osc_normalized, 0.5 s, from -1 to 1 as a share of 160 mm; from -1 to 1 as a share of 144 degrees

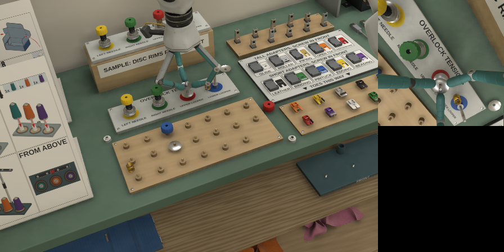R 244 -731 13, 0 0 -100, -84 -55 0, 22, tips 0 -17 167, 16 9 167, -16 8 167. Base. Camera 368 112 732, -10 -71 -70, -97 22 -9

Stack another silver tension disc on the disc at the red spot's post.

[-0.001, -0.001, -0.077, 0.000, 0.000, 0.000, 0.92, 0.000, 0.000, 0.000, 0.000, 0.000, 0.000, 0.000, 0.000, 0.000, 0.000, 0.000, 0.000]
